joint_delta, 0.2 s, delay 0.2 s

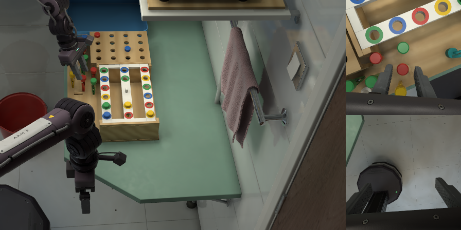R joints 140 61 -133 117 -82 20 138, 419 -308 1063, 0 0 -100, 0 -100 0, 110. L joints 80 87 -112 119 -41 -15 87, 400 331 848, 31 -15 -94, -44 -90 0, 37. Torso joints 758. Base. Camera 446 -1114 2317, 14 64 -76, 99 -10 9

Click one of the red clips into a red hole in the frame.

R501501500501500500500500 L481485490483530495492463 B500500500
